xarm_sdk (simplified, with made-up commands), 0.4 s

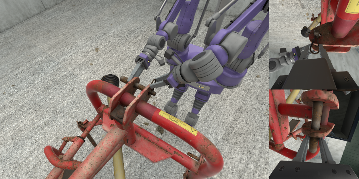R 433 -191 1069, 94 0 -35, 35 0 94, 29. L 421 -64 1129, 0 -67 -74, 100 0 0, 31. Camera 778 143 1622, -45 -42 -79, -59 80 -8
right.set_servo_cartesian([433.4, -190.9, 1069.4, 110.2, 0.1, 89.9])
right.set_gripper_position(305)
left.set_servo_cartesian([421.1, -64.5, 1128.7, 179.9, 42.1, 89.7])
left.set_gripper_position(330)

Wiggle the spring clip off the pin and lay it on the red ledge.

right.set_servo_cartesian([432.6, -190.6, 1069.4, 110.1, 0.0, 90.0])
right.set_gripper_position(0)
left.set_servo_cartesian([407.5, -45.6, 1140.8, 179.9, 42.2, 89.7])
left.set_gripper_position(2)
